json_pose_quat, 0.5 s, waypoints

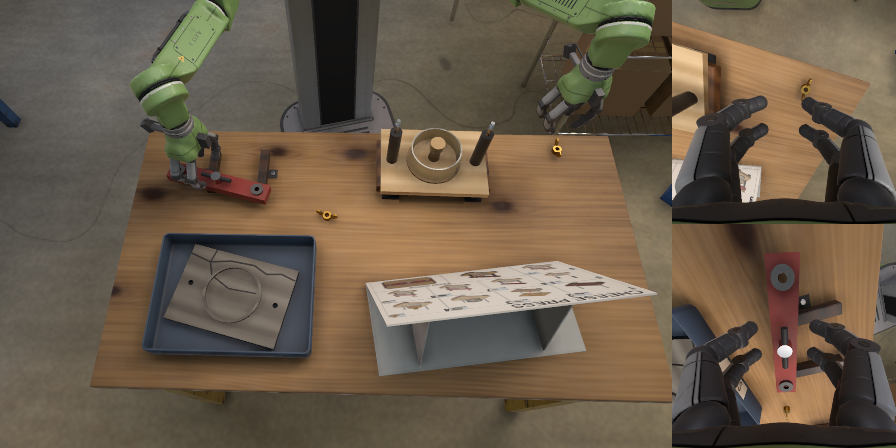R 462 -422 911, 0 0 -100, -87 49 0, 57, tips 18 -37 147, 18 36 147, -18 36 147, -18 -37 147. L 554 363 959, 0 0 -100, 0 100 0, 37, tips 18 27 147, 18 -27 147, -18 -27 147, -18 27 146. Base. Camera 1066 -238 1790, -41 8 -91, 22 98 -2
{"right": {"position": [0.462, -0.422, 0.911], "rotation": [0.000, -0.506, 0.862, 0.002], "gripper": 0.057, "thumb": [0.018, -0.037, 0.147], "index": [0.018, 0.036, 0.147], "middle": [-0.018, 0.036, 0.147], "ring": [-0.018, -0.037, 0.147]}, "left": {"position": [0.554, 0.363, 0.959], "rotation": [0.002, -0.002, -1.000, 0.000], "gripper": 0.037, "thumb": [0.018, 0.027, 0.147], "index": [0.018, -0.027, 0.147], "middle": [-0.018, -0.027, 0.147], "ring": [-0.018, 0.027, 0.146]}, "base": [0.000, 0.000, 0.000]}

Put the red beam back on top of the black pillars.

{"right": {"position": [0.462, -0.420, 0.863], "rotation": [0.001, -0.506, 0.862, 0.002], "gripper": 0.058, "index": [0.018, 0.037, 0.147], "middle": [-0.018, 0.037, 0.147]}, "left": {"gripper": 0.038, "thumb": [0.018, 0.028, 0.147], "middle": [-0.018, -0.026, 0.147]}}
